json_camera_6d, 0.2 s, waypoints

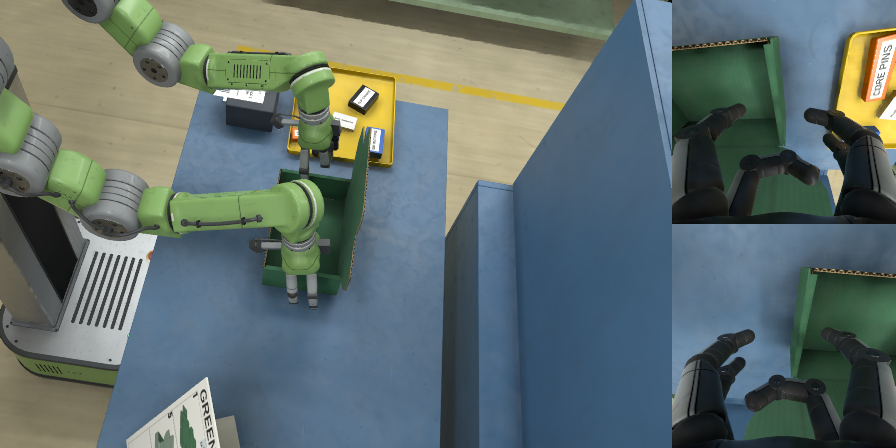R -60 103 1270, 2 53 85, 0 -85 53, 74, tips 19 -40 145, 18 50 148, -18 -24 96, -18 -57 147. L -32 -127 1401, 7 57 82, 20 -81 55, 63, tips 19 28 138, 18 -51 147, -18 22 98, -18 57 146. Base. Camera 2064, 13 -50 -85
{"right": {"position": [-0.060, 0.103, 1.270], "rotation": [-1.000, 0.015, 0.018, -0.003, -0.850, 0.528], "gripper": 0.074, "thumb": [0.019, -0.040, 0.145], "index": [0.018, 0.050, 0.148], "middle": [-0.018, -0.024, 0.096], "ring": [-0.018, -0.057, 0.147]}, "left": {"position": [-0.032, -0.127, 1.401], "rotation": [-0.978, -0.124, 0.167, 0.197, -0.810, 0.552], "gripper": 0.063, "thumb": [0.019, 0.028, 0.138], "index": [0.018, -0.051, 0.147], "middle": [-0.018, 0.022, 0.098], "ring": [-0.018, 0.057, 0.146]}, "base": [0.000, 0.000, 0.000]}

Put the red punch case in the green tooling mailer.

{"right": {"position": [-0.067, 0.093, 1.264], "rotation": [-0.984, 0.153, -0.092, -0.178, -0.839, 0.513], "gripper": 0.070, "thumb": [0.019, -0.035, 0.143], "index": [0.018, 0.051, 0.148], "middle": [-0.018, -0.022, 0.097], "ring": [-0.018, -0.057, 0.146]}, "left": {"position": [-0.039, -0.126, 1.394], "rotation": [-0.925, -0.312, 0.216, 0.379, -0.784, 0.492], "gripper": 0.064, "thumb": [0.019, 0.028, 0.138], "index": [0.018, -0.052, 0.148], "middle": [-0.018, 0.022, 0.098], "ring": [-0.018, 0.057, 0.146]}, "base": [0.000, 0.000, 0.000]}
